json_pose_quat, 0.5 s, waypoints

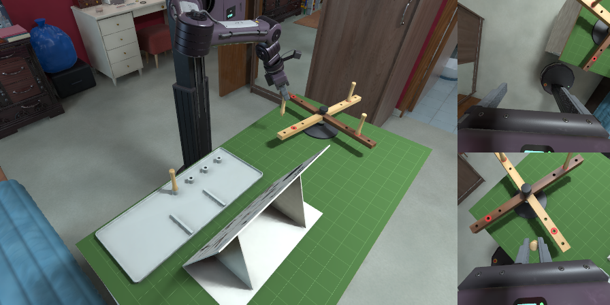R 421 -106 184, 33 26 -91, 59 -81 -2, 16. L 338 405 360, 0 0 -100, 0 -100 0, 110. Base. Camera 711 -1063 761, -37 65 -67, 87 49 0
{"right": {"position": [0.421, -0.106, 0.184], "rotation": [0.074, -0.929, -0.300, -0.202], "gripper": 0.016}, "left": {"position": [0.338, 0.405, 0.360], "rotation": [0.000, 1.000, -0.001, -0.002], "gripper": 0.110}, "base": [0.000, 0.000, 0.000]}

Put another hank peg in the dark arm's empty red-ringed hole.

{"right": {"position": [0.406, 0.054, 0.197], "rotation": [0.070, -0.923, -0.315, -0.209], "gripper": 0.000}, "left": {"position": [0.338, 0.406, 0.360], "rotation": [0.001, 1.000, -0.001, -0.001]}}
